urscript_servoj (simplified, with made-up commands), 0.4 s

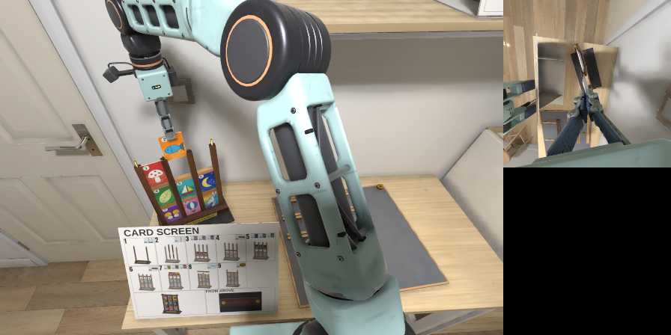R joints -17 40 29 63 -18 82 111, 531 322 427, 0 0 -100, 93 37 0, 1. Torso joints 443. Base. Camera 0 131 830, 69 -4 -72, -5 -100 0
servoj([-0.2994, 0.6935, 0.5069, 1.0953, -0.3213, 1.4251, 1.9382])
rq_move(253)
set_torso([0.443])
set_base([0.000, 0.000, 0.0000])

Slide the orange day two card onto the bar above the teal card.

servoj([-0.2977, 0.6948, 0.5051, 1.1075, -0.3213, 1.4108, 1.9395])
rq_move(255)
set_base([0.000, 0.000, -0.0001])
